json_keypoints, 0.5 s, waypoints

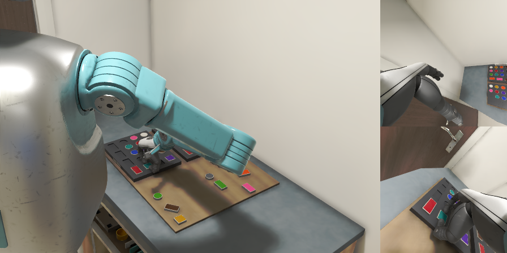R 422 -219 21, 5 4 -100, 74 67 7, 12, tips 17 28 107, 18 65 109, 7 45 63. L 473 -8 598, 0 0 -100, -100 0 0, 96, tips 15 12 123, 21 -106 124, 4 -106 125. Base. Camera -668 -440 830, 86 7 -51, 10 -99 3
{"right": {"points": [415.5, -224.3, 141.0, 410.3, -229.5, 20.2, 433.7, -208.5, 22.4], "thumb": [17.4, 28.0, 106.9], "index": [17.6, 64.6, 108.8], "middle": [6.5, 44.5, 62.6]}, "left": {"points": [472.7, -8.2, 718.4, 414.6, -8.3, 598.4, 530.6, -8.3, 598.3], "thumb": [15.2, 12.0, 123.1], "index": [21.2, -105.7, 124.2], "middle": [4.1, -106.2, 125.3]}, "base": [0.0, 0.0, 0.000]}

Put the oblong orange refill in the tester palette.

{"right": {"points": [417.7, -244.8, 161.0, 410.7, -250.8, 40.0, 437.3, -227.0, 42.6], "thumb": [17.2, 24.7, 106.9], "index": [17.5, 68.4, 107.8], "middle": [6.5, 43.5, 68.6]}, "left": {"points": [473.1, -7.6, 717.8, 415.0, -7.7, 597.8, 531.0, -7.5, 597.8]}, "base": [0.3, 0.2, 0.000]}
